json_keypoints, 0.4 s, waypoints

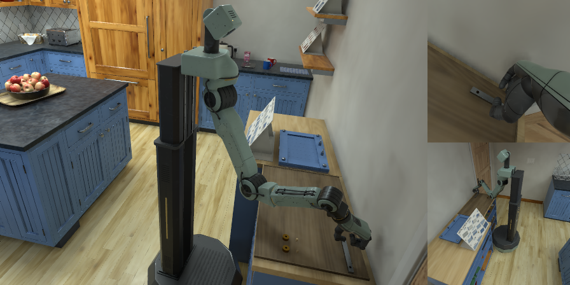R 698 -184 64, 2 11 -99, 99 14 3, 14, tips 22 32 129, 23 80 131, 8 52 89, -13 48 79. Base. Camera 421 -1133 912, -26 84 -48, 94 33 6
{"arm": {"points": [695.4, -197.5, 182.9, 680.6, -186.6, 63.1, 714.7, -181.9, 64.3], "thumb": [22.4, 32.4, 128.7], "index": [23.2, 80.1, 130.8], "middle": [8.3, 52.0, 89.4], "ring": [-13.4, 48.2, 79.3]}, "base": [0.0, 0.0, 0.000]}

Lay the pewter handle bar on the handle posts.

{"arm": {"points": [699.4, -210.5, 180.5, 685.1, -200.2, 60.6, 719.6, -195.6, 61.9], "thumb": [22.6, 32.1, 128.6], "index": [23.4, 80.1, 130.8], "middle": [8.3, 52.6, 88.6], "ring": [-13.3, 48.9, 79.0]}}
